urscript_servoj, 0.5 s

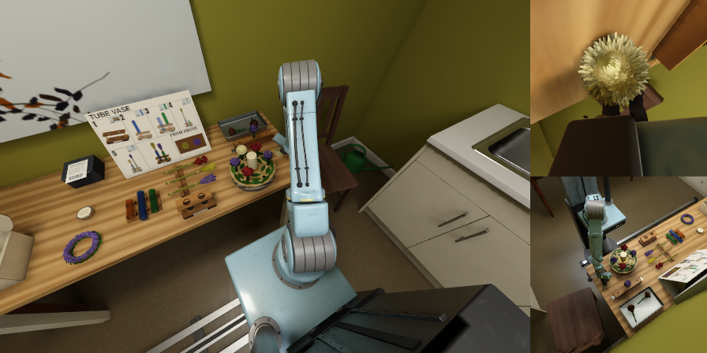R joints 23 49 -10 119 141 39 56, 561 -255 24, 66 -17 -73, 69 52 50, 11. Torso joints 518. Base. Camera 4 151 696, 52 -27 -81, -47 -88 0
servoj([0.3954, 0.8474, -0.1782, 2.0841, 2.4630, 0.6888, 0.9809])
rq_move(216)
set_torso([0.518])
set_base([0.000, 0.000, 0.0000])

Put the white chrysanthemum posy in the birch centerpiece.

servoj([0.5557, 0.7703, -0.0819, 2.1529, 2.1836, 0.7742, 1.1267])
rq_move(255)
set_base([0.000, 0.000, 0.0001])
